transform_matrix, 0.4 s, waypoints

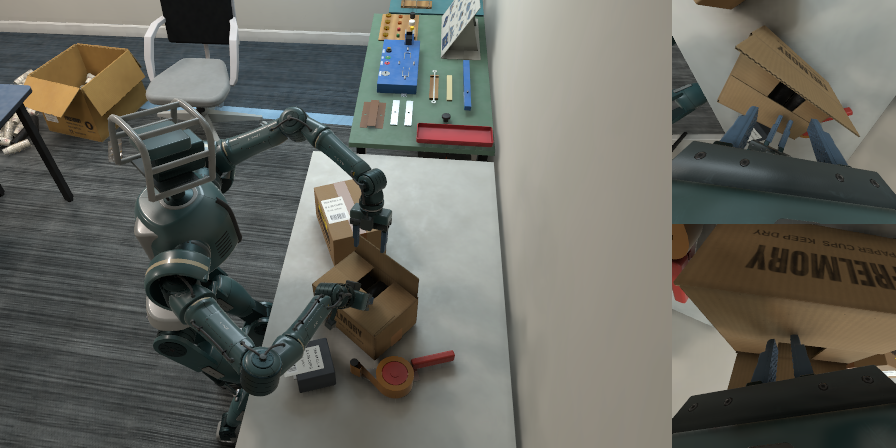R 512 -121 165, 49 43 -76, -82 52 -23, 19. L 532 -11 279, -5 -25 -97, 92 -39 6, 70. Base. Camera 444 -1048 1496, 0 68 -73, 100 -3 -4
right matrix: -0.295 -0.821 0.488 0.512 -0.736 0.521 0.431 -0.121 -0.609 -0.232 -0.759 0.165; gripper: 0.019
left matrix: 0.396 0.917 -0.046 0.532 0.884 -0.395 -0.249 -0.011 -0.246 0.058 -0.968 0.279; gripper: 0.070
base: 0.000 0.000 0.000

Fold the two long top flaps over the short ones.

right matrix: -0.303 -0.823 0.481 0.511 -0.742 0.520 0.423 -0.123 -0.598 -0.229 -0.768 0.159; gripper: 0.020
left matrix: 0.014 1.000 -0.011 0.541 0.885 -0.018 -0.465 0.032 -0.466 -0.004 -0.885 0.280
